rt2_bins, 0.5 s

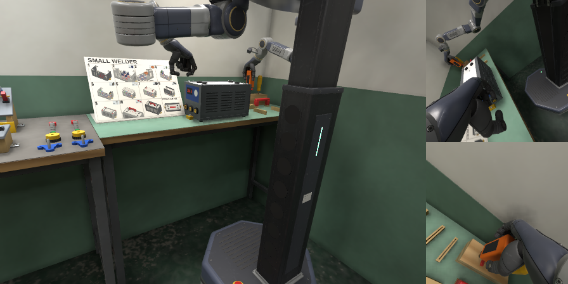R 617 -390 997, -1 -5 -100, 100 0 -1, 54, tips 14 12 125, 21 80 126, 4 81 126, -13 82 122, -27 80 110. L 283 257 1031, 0 0 -100, 0 100 0, 16, tips 17 -25 106, 17 -69 107, 7 -43 74, -10 -41 66, -21 -39 60. Base. Camera -568 678 1104, 78 -53 -34, -55 -84 5

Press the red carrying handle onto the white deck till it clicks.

0 128 128 136 128 128 128 100 129 130 128 128 128 128 128 127 128 128 128 128 128 128 128 128 128 128 128 128 128 212 128 128 128 128 128 128 128 128 128 128 128 128 128 128 128 128 128 128
